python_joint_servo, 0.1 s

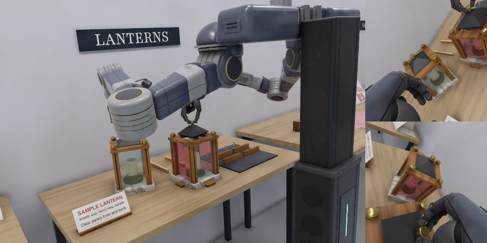R joints 31 61 -73 97 55 -72 10, 505 -24 281, 0 0 -100, 69 72 0, 13, tips 14 32 124, 24 60 125, 6 60 125, -10 43 56, -22 42 51. L joints 93 78 -81 109 93 -67 -19, 416 340 327, 0 0 -100, -85 52 0, 33, tips 15 -22 124, 23 -71 125, 6 -71 125, -10 -40 66, -21 -39 60. Torso joints 694. Base. Camera -504 792 591, 78 -59 -23, -62 -78 -8
right.servo_j([0.547, 1.071, -1.269, 1.689, 0.967, -1.252, 0.180])
right.gripper.move(0.013)
right.move_thumb(0.014, 0.032, 0.124)
right.move_index(0.024, 0.060, 0.125)
right.move_middle(0.006, 0.060, 0.125)
right.move_ring(-0.010, 0.043, 0.056)
right.move_little(-0.022, 0.042, 0.051)
left.servo_j([1.624, 1.366, -1.418, 1.900, 1.624, -1.161, -0.328])
left.gripper.move(0.033)
left.move_thumb(0.015, -0.022, 0.124)
left.move_index(0.023, -0.071, 0.125)
left.move_middle(0.006, -0.071, 0.125)
left.move_ring(-0.010, -0.040, 0.066)
left.move_little(-0.021, -0.039, 0.060)
torso.move(0.694)
base.move(0.000, 0.000, 0.000)

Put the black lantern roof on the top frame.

right.servo_j([0.547, 1.061, -1.276, 1.686, 0.958, -1.243, 0.178])
right.gripper.move(0.000)
right.move_thumb(0.015, 0.050, 0.118)
right.move_index(0.022, 0.051, 0.122)
right.move_middle(0.005, 0.052, 0.122)
right.move_ring(-0.010, 0.043, 0.055)
right.move_little(-0.021, 0.041, 0.052)
left.gripper.move(0.034)
left.move_thumb(0.015, -0.023, 0.124)
left.move_index(0.024, -0.071, 0.125)
